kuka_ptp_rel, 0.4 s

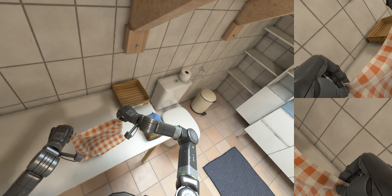R joints 76 49 -51 120 49 -77 45, 530 -155 260, 34 10 -93, 89 27 36, 0, tips 15 40 124, 21 54 126, 4 48 125, -13 47 122, -27 49 110. L joints 75 41 -49 117 53 -76 36, 529 107 259, 30 -14 -94, -84 43 -34, 0, tips 15 -42 123, 21 -56 125, 4 -54 125, -13 -51 122, -27 -52 109. Torso joints 248. Base. Camera 167 70 994, 45 -47 -76, -48 -84 23

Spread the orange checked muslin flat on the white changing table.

R: PTP_REL {A1 -2.23, A2 -2.93, A3 -2.37, A4 -6.35, A5 -4.02, A6 3.52, A7 -1.63}
L: PTP_REL {A1 -1.69, A2 -1.30, A3 -2.74, A4 -6.62, A5 -1.85, A6 5.53, A7 -4.72}
L: GRIP(0.4)
